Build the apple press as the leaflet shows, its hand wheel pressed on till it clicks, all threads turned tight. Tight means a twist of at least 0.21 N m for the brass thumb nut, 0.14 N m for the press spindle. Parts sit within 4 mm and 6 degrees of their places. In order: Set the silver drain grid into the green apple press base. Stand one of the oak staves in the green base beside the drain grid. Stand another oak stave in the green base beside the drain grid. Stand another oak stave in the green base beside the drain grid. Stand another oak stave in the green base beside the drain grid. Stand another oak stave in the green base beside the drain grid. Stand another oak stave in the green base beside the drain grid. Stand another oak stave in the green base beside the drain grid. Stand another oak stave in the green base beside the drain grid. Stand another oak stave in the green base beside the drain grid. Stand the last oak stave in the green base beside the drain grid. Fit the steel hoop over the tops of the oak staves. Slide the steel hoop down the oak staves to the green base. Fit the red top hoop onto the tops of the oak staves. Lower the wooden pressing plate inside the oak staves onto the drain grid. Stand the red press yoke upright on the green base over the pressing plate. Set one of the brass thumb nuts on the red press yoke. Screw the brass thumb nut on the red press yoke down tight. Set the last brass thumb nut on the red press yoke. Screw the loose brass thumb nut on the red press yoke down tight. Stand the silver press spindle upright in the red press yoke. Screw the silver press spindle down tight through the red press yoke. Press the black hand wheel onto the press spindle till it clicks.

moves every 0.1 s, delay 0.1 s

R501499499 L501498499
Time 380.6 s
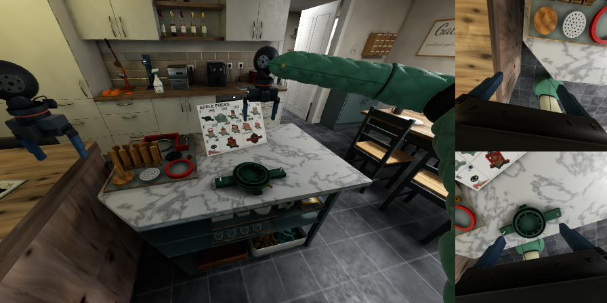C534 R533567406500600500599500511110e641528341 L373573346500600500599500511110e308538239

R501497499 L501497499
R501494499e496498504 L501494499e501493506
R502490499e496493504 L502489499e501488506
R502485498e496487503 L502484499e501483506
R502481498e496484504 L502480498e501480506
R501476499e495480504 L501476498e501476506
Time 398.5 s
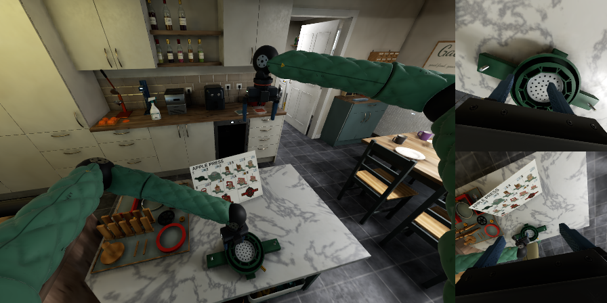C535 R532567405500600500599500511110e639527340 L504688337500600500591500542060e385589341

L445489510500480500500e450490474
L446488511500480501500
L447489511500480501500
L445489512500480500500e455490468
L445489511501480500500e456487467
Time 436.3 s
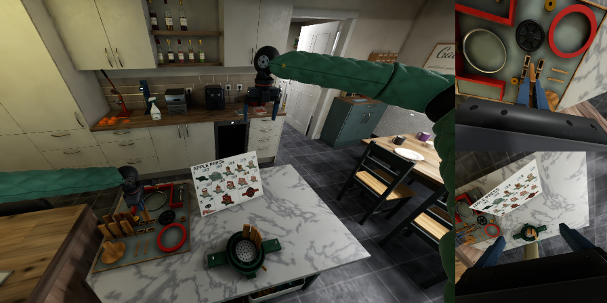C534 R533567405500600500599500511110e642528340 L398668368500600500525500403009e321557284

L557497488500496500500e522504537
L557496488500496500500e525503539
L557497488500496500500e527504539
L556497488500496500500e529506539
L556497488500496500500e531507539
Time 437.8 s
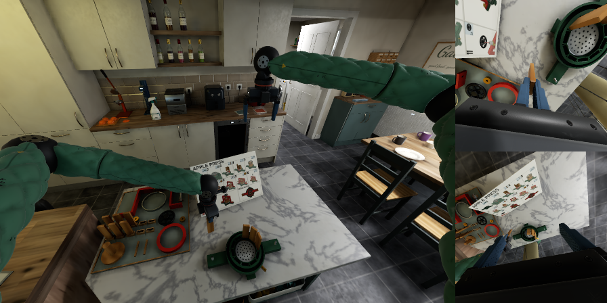C535 R533567405500600500599500511110e641528340 L483666352499600500546500411009e367565335

L555497488500496499500
L552497489500496499500
L541501490500497500500
L526504493
L512504496
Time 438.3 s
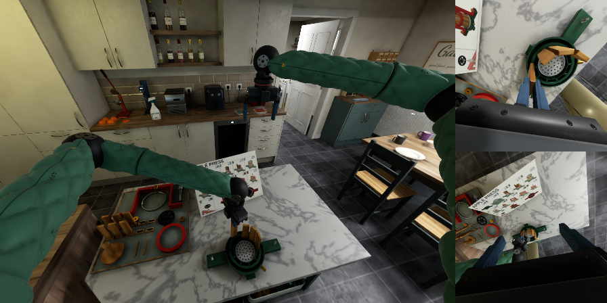C535 R533567405500600500599500511110e640527339 L509665347499600499551500414009e390569346

hold
hold
hold
hold
L500499499500499500500
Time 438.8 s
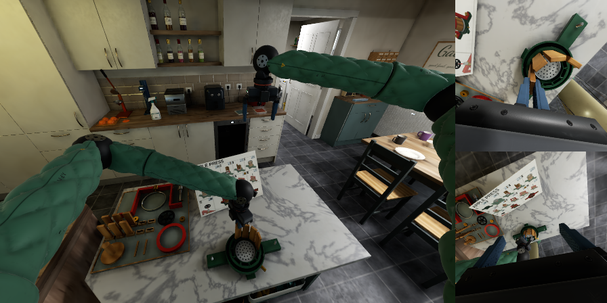C535 R532567405500600500599500511110e640527340 L512667346500600499552500414009e394571347

L500502499
L500507499501499499500
L499511499e503507500
L499512499
L499512499
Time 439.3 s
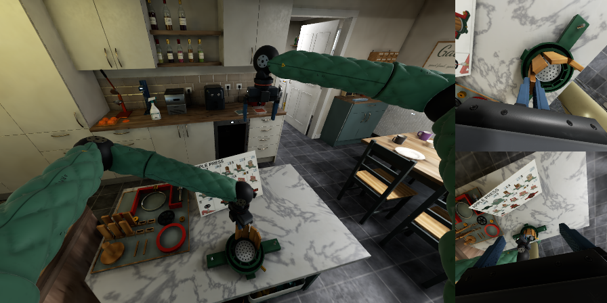C535 R532567405500600500599500511110e639527340 L512669346500600500553500415009e393572347

L500514499
L500509499
L500502499
hold
hold
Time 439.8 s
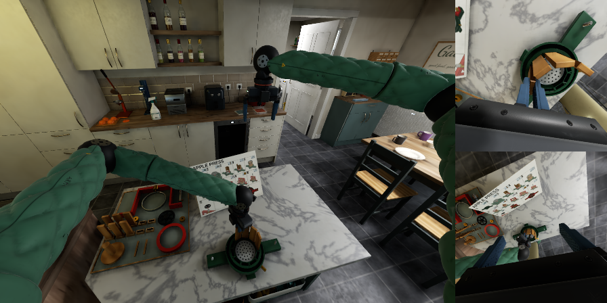C535 R533567405500600500599500511110e640527340 L512674346500600500553500415009e395575347

L499500499501500499517
hold
hold
hold
L499496498
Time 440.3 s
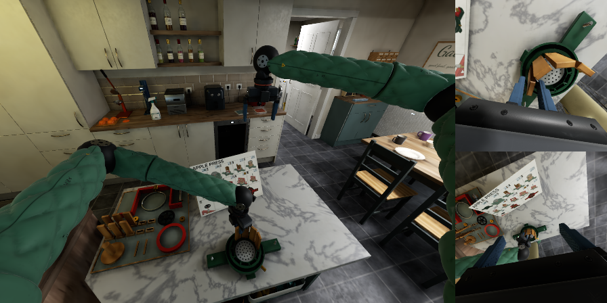C535 R533567405500600500599500511110e640527340 L512675346500600500553500415026e394575347

L499483498
L494470499
L478468500500502500500
L459475501499503500500e462481486
L446486502500504500500e453484480
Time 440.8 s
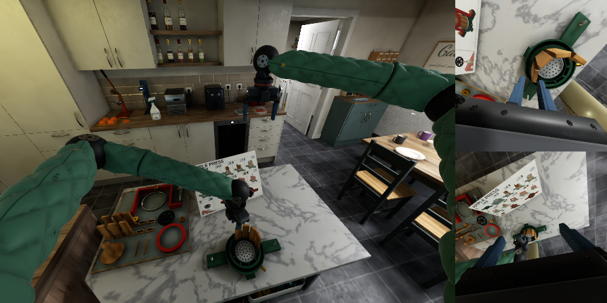C535 R532567405500600500599500511110e639527339 L506665346500600500551500414026e389570346

L442497503500504500500e450491476
L440502503500504500500e451494473
L440503503500504500500e451495470
L441502503500504500500e453494468
L441503503500503501500e455494467
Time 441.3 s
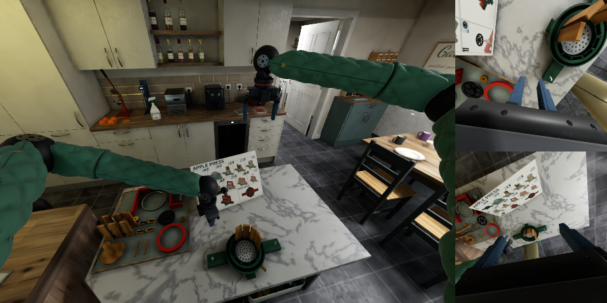C535 R533567405500600500599500511110e640527340 L478664348501600500545500411026e364563333

L440501503500504501500e458495465
L440503502500504501500e458495463
L440502503500504500500e460496461
L441503503500504500500e463496461
L441503502500504500500e468497462
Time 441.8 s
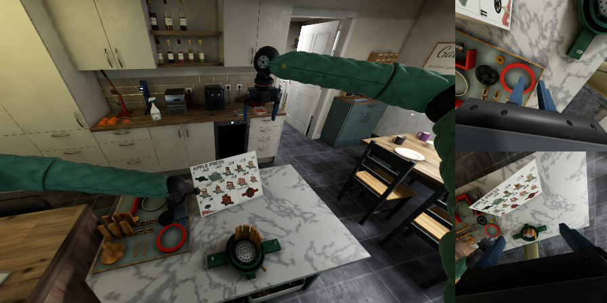C534 R533567405500600500599500511110e641527340 L447666350501600500539500408026e341559313

L441501503500504501500e470495462
L440503503500504501500e472498462
L442501504500504501500e475498463
L442502503500504501500e477500464
L442502503500504500500e480500465
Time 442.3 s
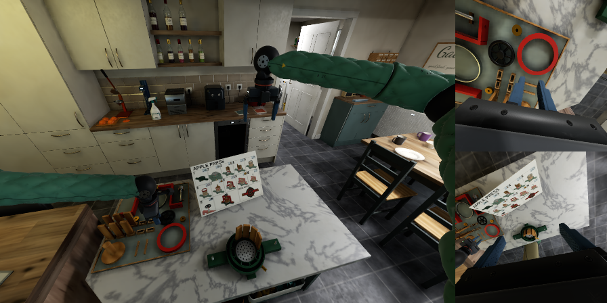C534 R533567405500600500599500511110e641528340 L417668352500600500532500405026e324557290

L442502503500504500500e482500467
L442501503500504501500e485500469
L442502503500504501500e487501472
L444502503500503501500e490501476
L455503502500503500500e493502483
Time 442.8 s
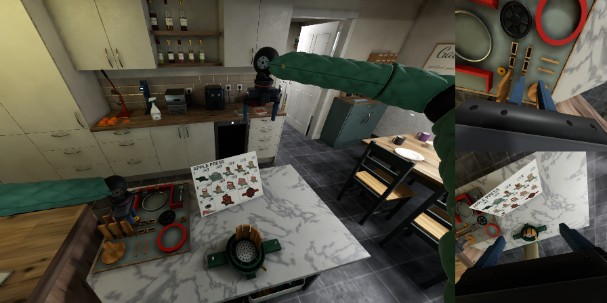C534 R533567405500600500599500511110e641528340 L387670354500600500525500403026e314558270

L468504501e496503492
L484503501501501501500e500502500
Le502501506
L502498499
hold
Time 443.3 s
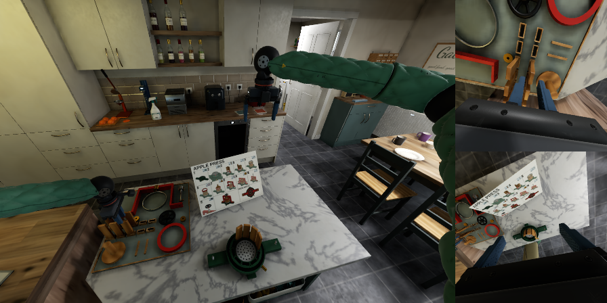C534 R533567406500600500599500511110e642528340 L376671355500600500523500403026e312557262

hold
hold
L500508499
L501517499500501500500
L501522499
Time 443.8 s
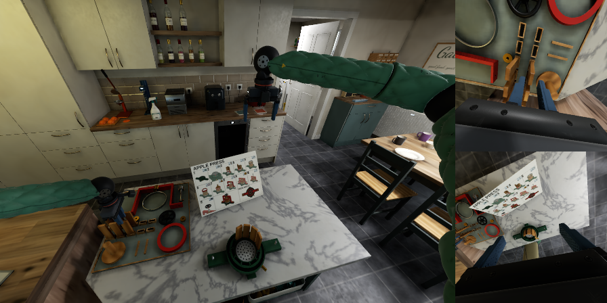C534 R533567405500600500599500511110e641528340 L375674355500600500523500403026e312558262

L502519500
L502511499
hold
L501498498
hold
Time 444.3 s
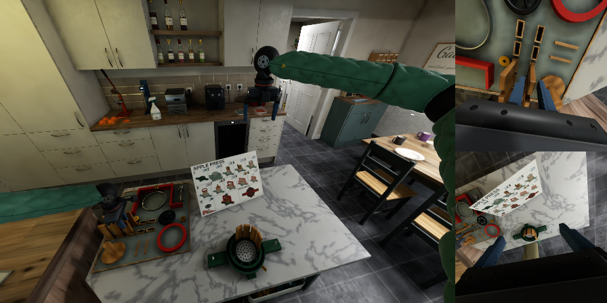C534 R533567405500600500599500511110e641528340 L376680355500600500522500402026e313561265

L501498499500500500474
hold
hold
hold
L501496499
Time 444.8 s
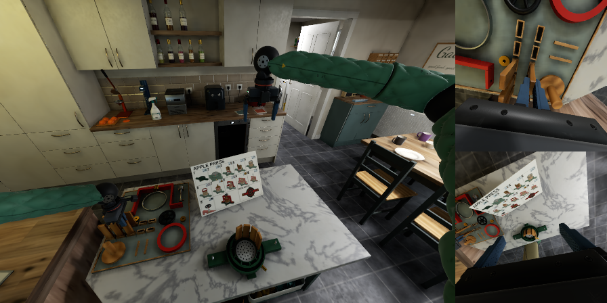C534 R533567406500600500599500511110e641528340 L376680355500600500522500402009e313561265

L502484499
L506472498500499500500
L522468496500496500500
L539473494500492500500
L552483493500490500500
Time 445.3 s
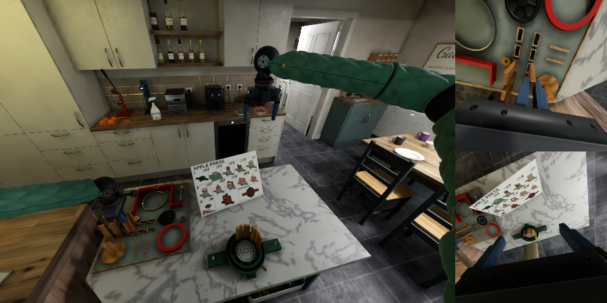C534 R533567405500600500599500511110e642528340 L381671354500600500526500403009e312559263

L557492493500489500500e515500539
L559497492500488500500e518500543
L558497492500488500500
L557498491500488500500
L557497491500488500500
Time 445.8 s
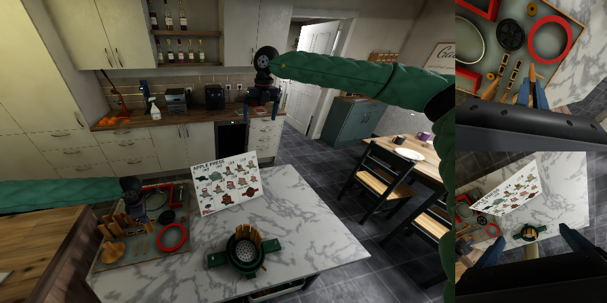C534 R533567405500600500599500511110e641528340 L409667351499600500545500411009e318558278

L557496491500488499500e526505545
L559497491500488499500
L559496492500488500500
L557497492500488500500e535510546
L557497492500489499500e537511544
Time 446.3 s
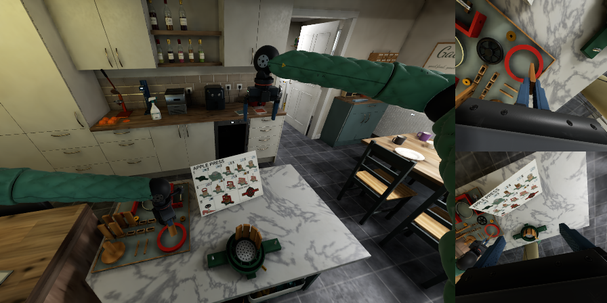C534 R533566405500600500599500511110e641527340 L438666348499600500563501422009e330562300

L557497492500489499500e539511543
L557497491500488500500e541514542
L556498491500488500500e543515540
L557497492500488500500e545514539
L556497492500488499500e547513536
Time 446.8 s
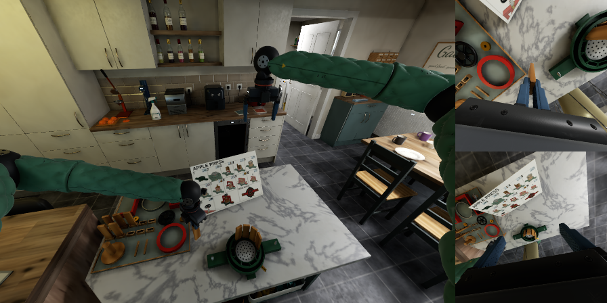C535 R533567405500600500599500511110e641528340 L467666344499600500578500437009e349567321

L557497491501488499500
L556497491501488500500
L556497492500488500500
L553498492500489500500e549515525
L543501493500491499500e542511519
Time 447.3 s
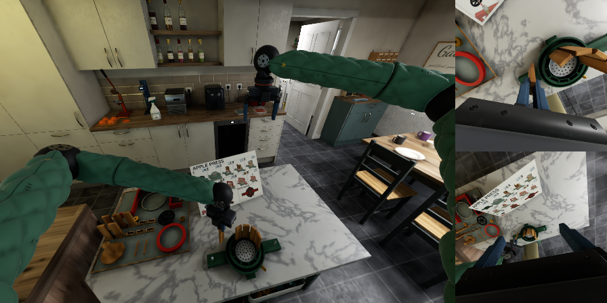C535 R533567405500600500599500511110e640527340 L496665341499600500589501455009e373574338

L527505495500494499500e527512510
L512504496e513509504
Le504504501
hold
hold
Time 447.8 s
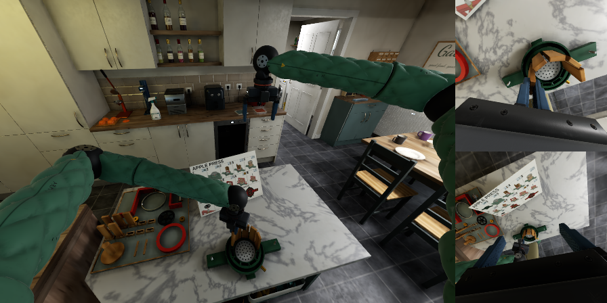C535 R532567405500600500599500511110e639527340 L506666339500600500592500462009e385578343

L500499499
hold
L500500499
L498500499
hold
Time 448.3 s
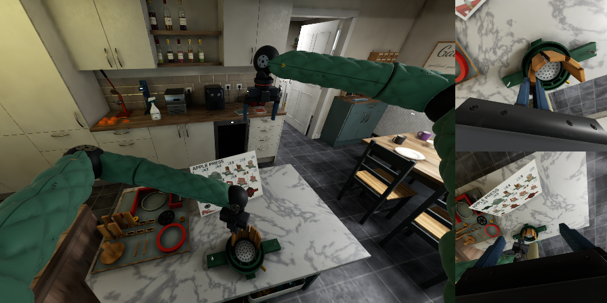C535 R533567405500600500599500511110e640527340 L507667339500600500592500462009e386578343

hold
hold
hold
L500504499
L499510499501499500500
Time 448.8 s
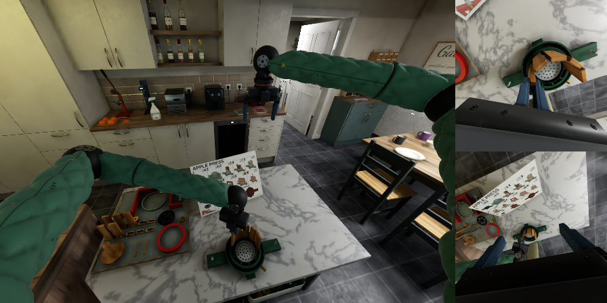C535 R533567405500600500599500511110e640527340 L506667339500600500592500462009e385578343

L499513499
L499512499
L499511499
L499510499
L499505499
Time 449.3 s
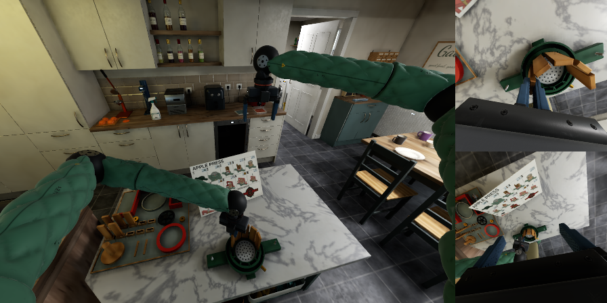C535 R533567405500600500599500511110e640527340 L506674339500600501593500462009e386582343

hold
hold
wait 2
L498499498
hold
hold
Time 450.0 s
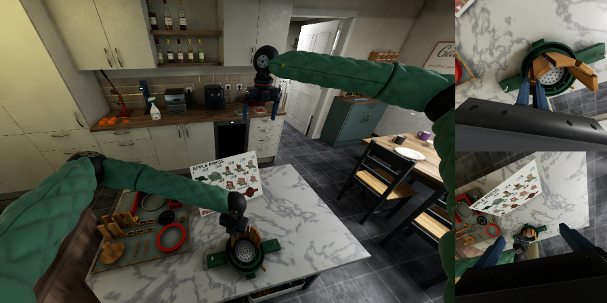C535 R533567405500600500599500511110e640527340 L506675339500600501593500462009e386583342

L498499499
hold
L498499499500500501517
hold
hold
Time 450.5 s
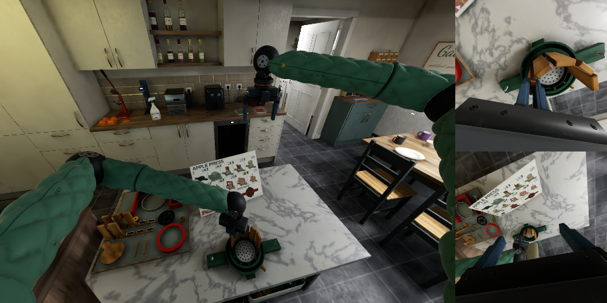C535 R533567405500600500599500511110e640527340 L506675339501600501593500462009e385584342

hold
L499497499500500500500
L499484499
L495471499500501500500e493481501
L479468503501505500500
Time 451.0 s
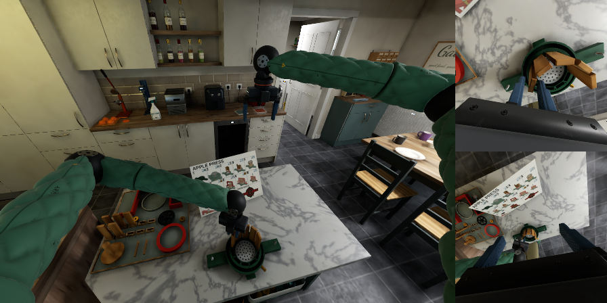C535 R533567405500600500599500511110e640527340 L506671339500600500593500462026e385582342

L460475507500508500500
L447488509500510500500
L441497510500511500500e449486472
L440502511500512500500e454487471
L442502512500512500500e457487470
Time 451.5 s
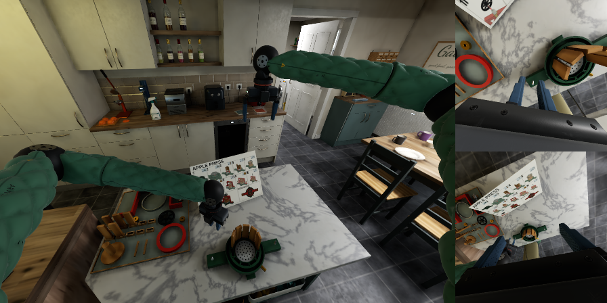C535 R532567405500600500599500511110e640528340 L483664344501600501586500448026e366572333

L442503512500512501500
L444501511500512501500
L443503510500511500500
L443502511500511500500e466491466
L441502511500512501500e468491466
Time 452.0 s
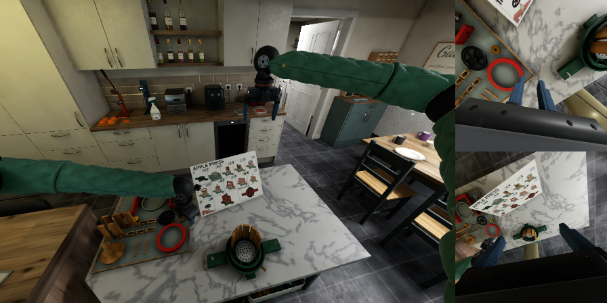C535 R533567405500600500599500511110e641528340 L454665350501600501573500432026e343566315

L441501511500512501500e472492467
L442503510500511500500e473494466
L443502512500511500500e476492468
L443502512500512501500
L443502511500512501500
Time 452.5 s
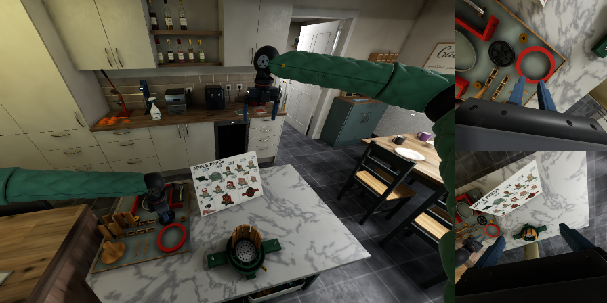C534 R533567405500600500599500511110e641528340 L425667356501600500557500418026e328561296

L444502511500512500500
L442502511500512500500e486497475
L443501511501512501500e489498478
L443501512501512501500e490498480
L444501511500511501500e493498485
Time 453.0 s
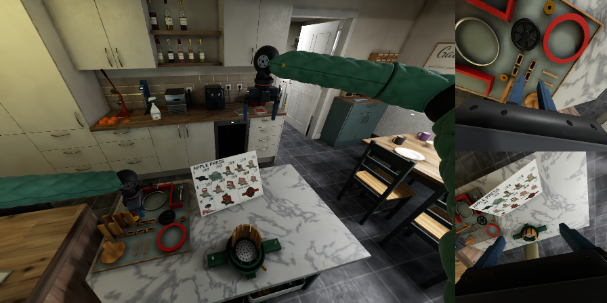C534 R533567405500600500599500511110e641528340 L395669362500600500538500408026e318559279

L446503511500511501500
L456503509500509500500
L470504506500507500500
L484502502
hold
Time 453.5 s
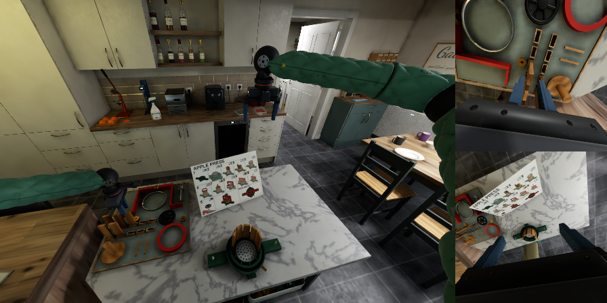C534 R533567405500600500599500511110e642528340 L373671367501600500523500403026e314559269

hold
L502498499
hold
hold
L502498499
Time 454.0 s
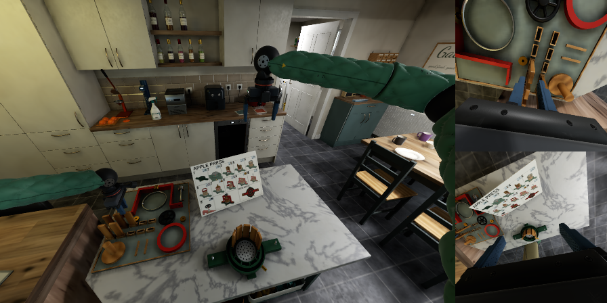C534 R533567405500600500599500511110e641528340 L372671367500600500523500403026e314559268

L503498500
hold
L502498499
hold
hold
L501507499
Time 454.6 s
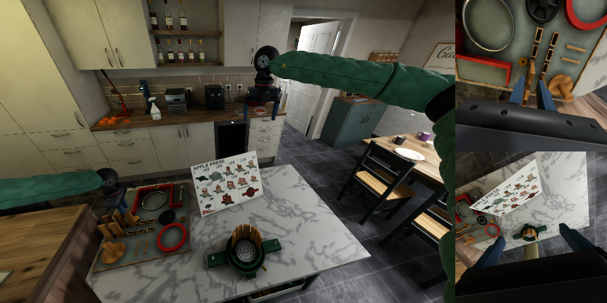C534 R533567405500600500599500511110e641528340 L373671367500600500523500403026e314559269

L501516499500501500500
L502521499
L502519499e507505517
L502511499e506504514
L501502499e504503509
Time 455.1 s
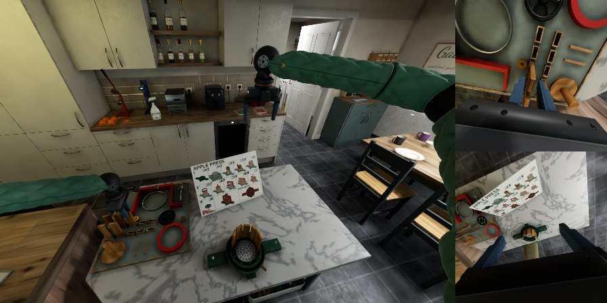C534 R533567405500600500599500511110e641528340 L373679367500600500522500402026e315561272

Le504501509
hold
hold
L501498499500500501474
hold
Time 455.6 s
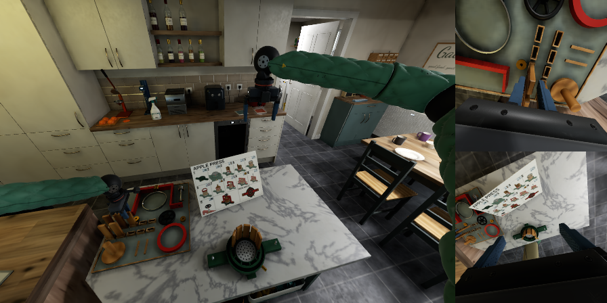C534 R533567405500600500599500511110e641528340 L373680367500600500522500402026e316562272

hold
hold
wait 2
L501496499
L502483499
L506468498
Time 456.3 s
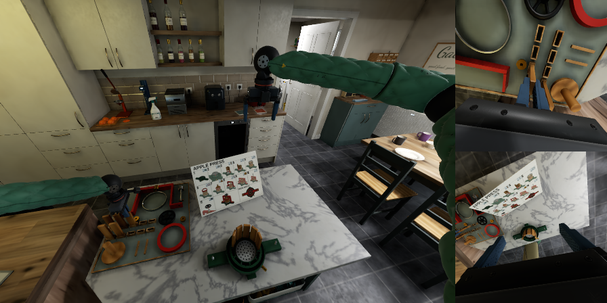C534 R533567405500600500599500511110e641528340 L373680367500600500522500402009e316562272

L519460494500497500500
L534460491500494500500
L547468487500492500500e506492516
L554477486500491500500e511493525
L557482486500491499500e513494529
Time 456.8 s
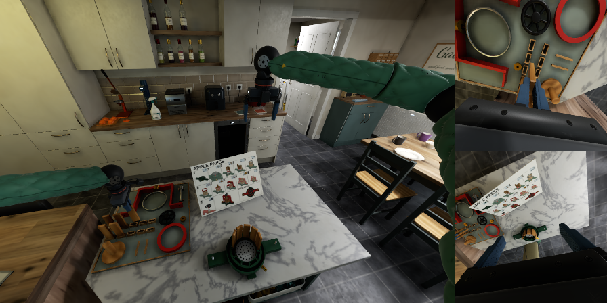C534 R533567405500600500599500511110e642528340 L385664364499600500529501404009e315557271

L557484486500491499500
L557482485500490500500
L557483484500490500500
L556483485500491500500e521496538
L556483485500491499500e523494539
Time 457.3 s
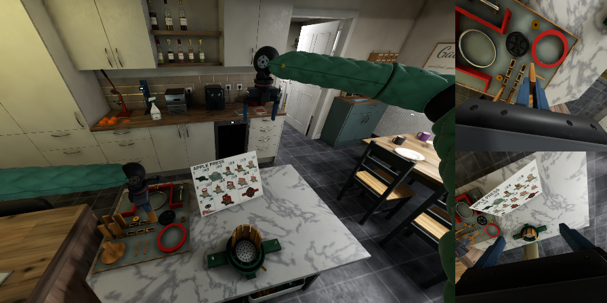C534 R533567405500600500599500511110e641528340 L413656357499600501545501411009e320555283

L556482485500491499500e526496540
L556483485499491500500e527497541
L558484485499491500500e531497544
L556484486500490500500e532497542
L557483485500490499500e536497542
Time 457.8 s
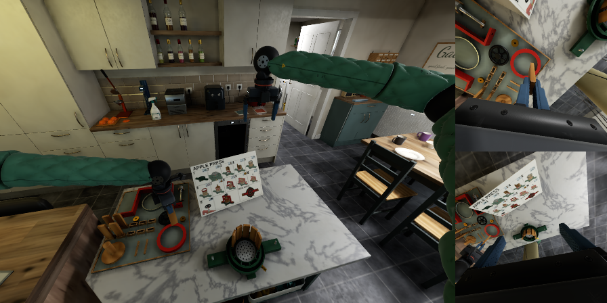C534 R533567405500600500599500511110e641528340 L441648351500600500559500419009e332552302

L555483484500491499500
L555482485500491500500
L557483484500490500500
L557483485500490500500e547497540
L557483485500491499500e548496537
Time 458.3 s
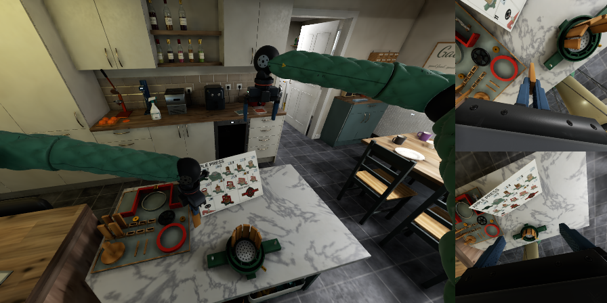C534 R533567405500600500599500511110e641527340 L470639344499600500572501430009e351550323

L555483485500491499500e550495534
L554484485500491499500
L555484484500490500500
L555486484500490500500
L556491484501490499500e557501525
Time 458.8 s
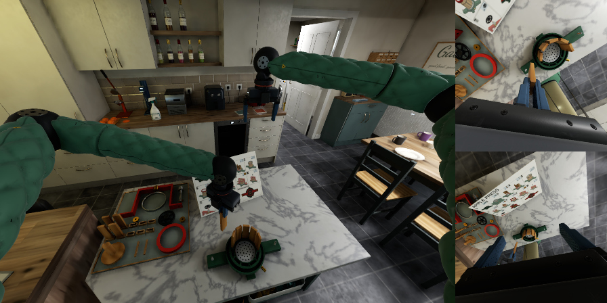C535 R533568405500600500599500511110e640528340 L499632336500600500583500444009e377547340

L555498485501491499500
L551512485500491499500
L546525487500492500500
Re495504505 L534541489500494500500e541532512
Re495504505 L523550493500496499500e530536507
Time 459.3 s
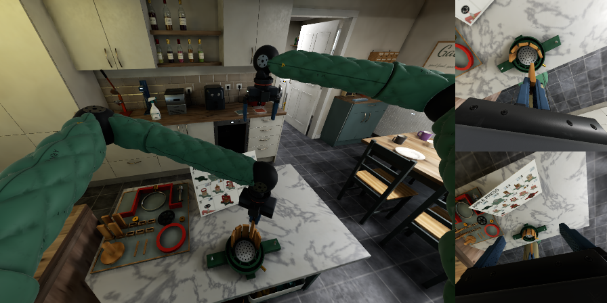C535 R532567405500600500599500511110e639527340 L526634330499600500591501458009e406551352

L512555496e516540503
L504554497e511540500
L500547498e506534499
L499536498e503524499
L499520498e502515499
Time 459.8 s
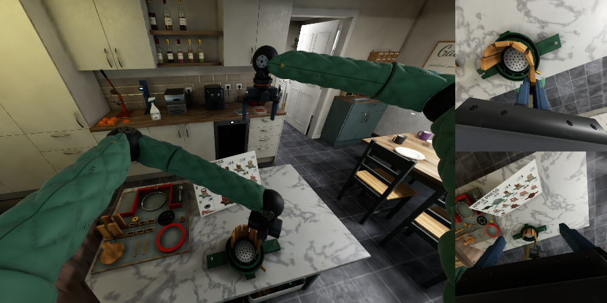C535 R532567405500600500599500511110e639527340 L533661328500600500592500461009e416568354

L500505499e500508499
Le498502500
hold
hold
hold
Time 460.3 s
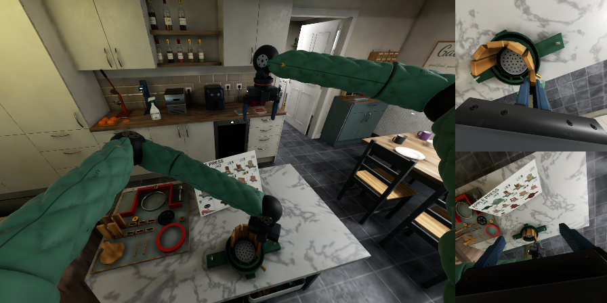C535 R532566405500600500599500511110e639527340 L533666328500600500592500461009e417571354

hold
L498499498
L497499498
hold
hold
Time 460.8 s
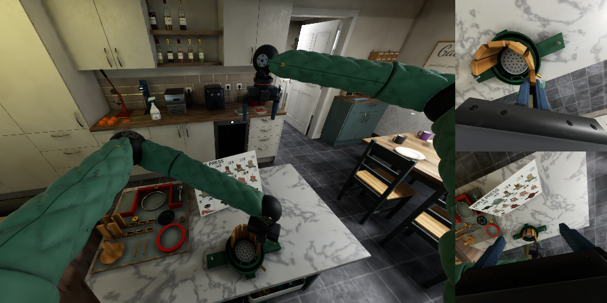C535 R532566405500600500599500511110e639527340 L532666328500600500592500461009e417571354

hold
L499505498
L499510498
L499513498
L499512499
L499512499
